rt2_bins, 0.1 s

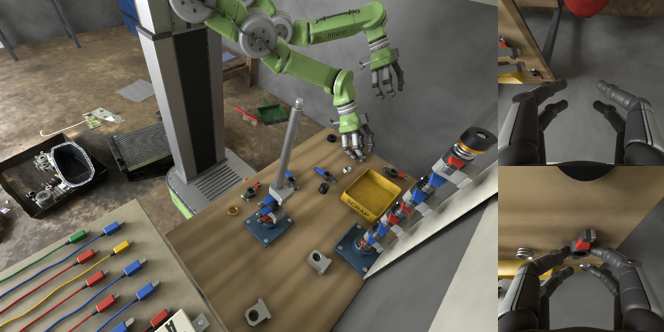R 573 238 746, 67 0 -74, 0 100 0, 26, tips 18 -21 146, 18 21 146, -18 20 146, -18 -20 146. L 513 446 876, 67 -2 -74, 2 100 0, 42, tips 18 30 146, 18 -29 145, -18 -29 146, -18 28 146. Base. Camera 694 -448 1285, -46 48 -75, 68 73 5

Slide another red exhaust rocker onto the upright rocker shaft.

0 128 128 128 128 128 128 239 128 135 123 128 119 121 128 118 121 128 137 121 128 128 128 128 128 128 157 128 128 128 128 128 128 128 128 128 128 128 128 128 128 128
